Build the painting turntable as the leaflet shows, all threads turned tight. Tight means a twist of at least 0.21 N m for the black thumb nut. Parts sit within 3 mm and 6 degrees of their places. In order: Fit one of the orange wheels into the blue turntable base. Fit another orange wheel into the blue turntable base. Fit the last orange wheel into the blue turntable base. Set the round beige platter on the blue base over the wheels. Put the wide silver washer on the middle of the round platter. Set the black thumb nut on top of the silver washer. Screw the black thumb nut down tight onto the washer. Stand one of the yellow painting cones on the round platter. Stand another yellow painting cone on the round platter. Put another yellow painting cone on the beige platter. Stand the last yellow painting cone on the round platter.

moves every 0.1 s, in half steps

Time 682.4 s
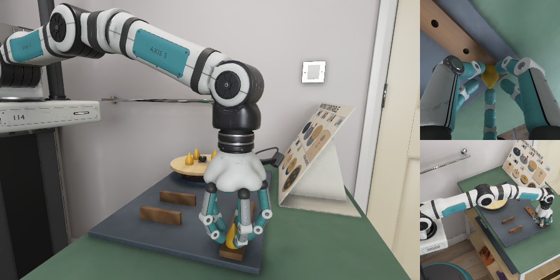C511 R512560341500600500458500409035t500474647i524492647m515520646r485521646l475492647e426466388

R497510501
R497502501
hold
hold
Rt500501500i497501499r500499500l502501499
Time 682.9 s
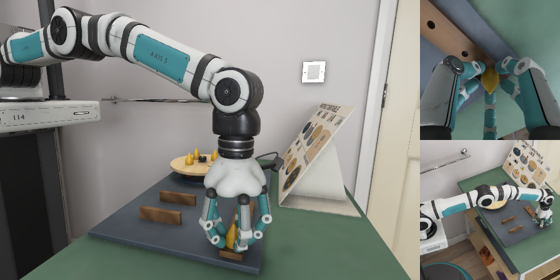C511 R512562341500600500458500409035t500474647i524492647m515520646r485521646l475492647e426467388

Rt500505500i494502499m498497500r502497500l506502499
hold
Rt500505500i495501500m498496500r502497500
Rt500505500i496501500m497496500r502496500l504502500
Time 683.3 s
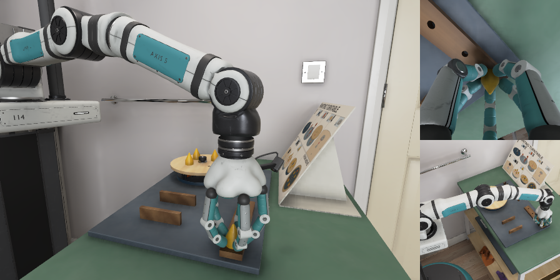C511 R512562341500600500458500409027t500480647i519494647m513517646r487518646l480493646e426467388

Rt500505500i500499500r502497500l499500500
Rt500501499i498500499m499499499r500500499l501500499
Rt500505497i492502496m496495496r504495497l507502496
Rt500509495i487504494m493490494r507490494l513504494
Rt500511494i485505492m491487492r509488492l515505492
